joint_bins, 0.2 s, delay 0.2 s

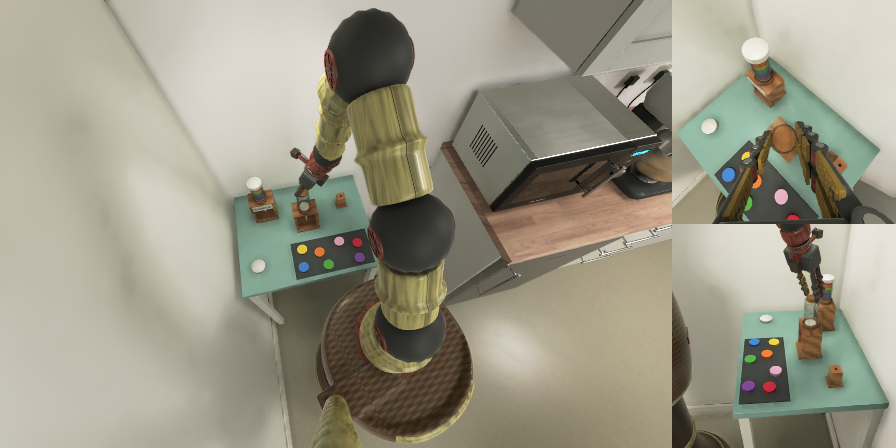R joints 10 27 18 113 80 16 62, 612 -24 253, 36 22 -91, 51 -86 0, 37. Torso joints 411. Camera 36 159 1083, 41 -23 -88, -49 -87 0

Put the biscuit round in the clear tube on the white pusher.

128 128 128 128 128 128 128 103 128
